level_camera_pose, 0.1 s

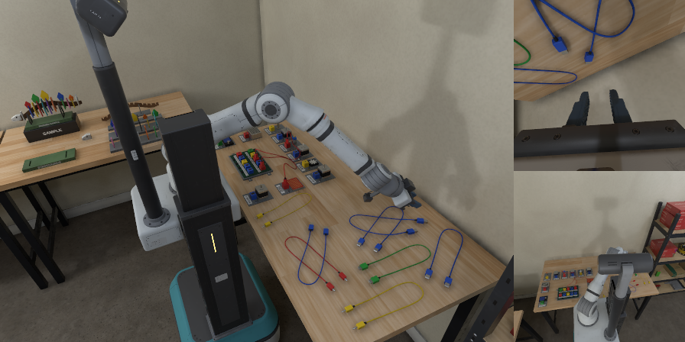R 468 791 850, 72 66 22, -9 -23 97, 31. Base. Camera 910, -4 60 80, 100 7 0
R617698462572566522491477597031 B500500500

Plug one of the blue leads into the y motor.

R621702460567571524479487597031
